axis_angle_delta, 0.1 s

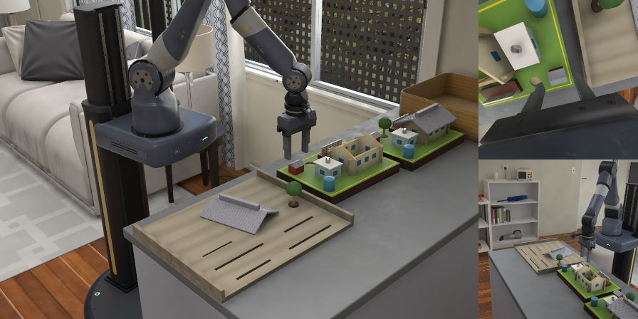R 472 161 97, 0 0 -100, -19 -98 0, 58. Base. Camera 1328 -1075 822, -59 68 -44, 76 64 -3

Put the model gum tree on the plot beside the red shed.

position: 1.5 -2.3 2.6; rotation: -0.17 0.11 0.98 0.2
base: 0.0 0.0 0.0
